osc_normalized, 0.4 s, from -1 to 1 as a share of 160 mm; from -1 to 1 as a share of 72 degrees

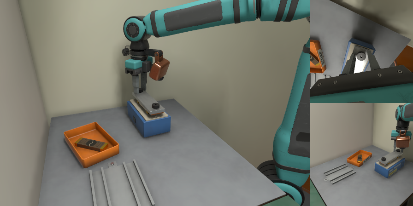R 590 -135 116, 0 0 -100, -45 -89 0, 36. Camera 436 609 402, 12 -90 -42, -99 -13 0

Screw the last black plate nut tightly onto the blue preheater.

[0.002, -0.003, 0.004, 0.001, 0.001, -0.039, 0.62]
